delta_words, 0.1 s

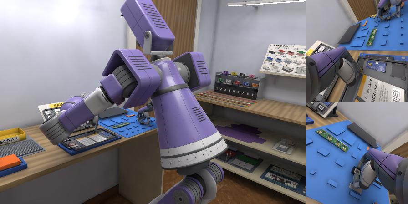R -39 508 1367, 0 100 0, -74 0 68, 12, tips 17 27 106, 18 64 107, 6 43 74, -10 40 66. L -295 482 1168, 0 100 0, 5 0 -100, 0, tips 21 -44 80, 17 -47 124, 7 -43 74, -10 -40 66. Base. Camera 1316, 1 25 97, 100 -5 0

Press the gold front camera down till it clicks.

R up 1 close 2t500503499i500499500m500500498r500500498 L down 1t501500500i500499501m500500500r500499500 B500500500
